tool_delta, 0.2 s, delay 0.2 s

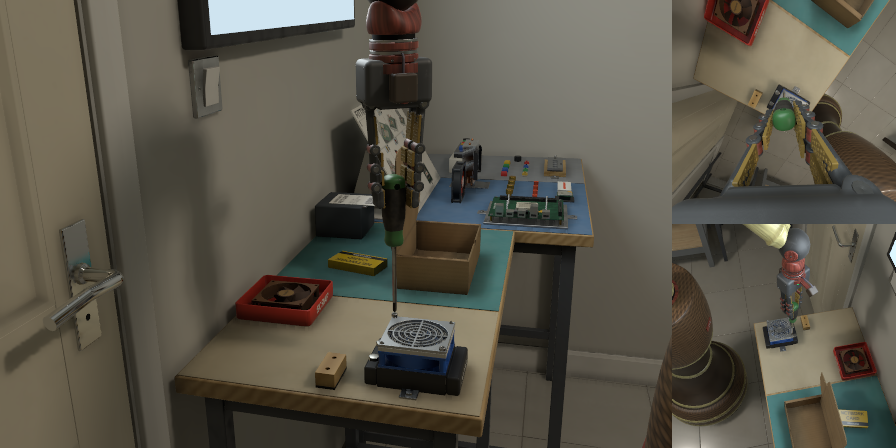R 73 249 922, 0 100 0, 97 0 26, 31. Camera 506, -1 30 95, 100 3 0

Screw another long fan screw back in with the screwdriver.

R500501508500500489488
